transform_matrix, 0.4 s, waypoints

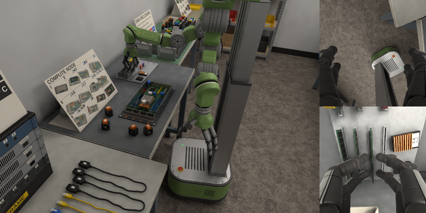R 560 -185 64, 0 0 -100, -97 23 0, 12, tips 19 -14 146, 18 14 146, -18 14 147, -18 -14 146. L 115 607 179, 0 0 -100, 81 -58 0, 126, tips 18 74 147, 18 -74 147, -18 -74 147, -18 74 147. Base. Camera 197 1362 863, 8 -81 -58, -99 -13 4
right matrix: -0.226 -0.974 0.000 0.560 -0.974 0.226 -0.002 -0.185 0.002 -0.001 -1.000 0.064; gripper: 0.012; thumb: 0.019 -0.014 0.146; index: 0.018 0.014 0.146; middle: -0.018 0.014 0.147; ring: -0.018 -0.014 0.146
left matrix: 0.582 0.813 0.003 0.115 0.813 -0.582 -0.003 0.607 -0.001 0.004 -1.000 0.179; gripper: 0.126; thumb: 0.018 0.074 0.147; index: 0.018 -0.074 0.147; middle: -0.018 -0.074 0.147; ring: -0.018 0.074 0.147
base: 0.000 0.000 0.000

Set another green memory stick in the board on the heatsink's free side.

right matrix: -0.227 -0.974 0.000 0.561 -0.974 0.227 -0.002 -0.184 0.002 -0.001 -1.000 0.041
left matrix: 0.582 0.813 0.003 0.115 0.813 -0.582 -0.003 0.608 -0.001 0.004 -1.000 0.179
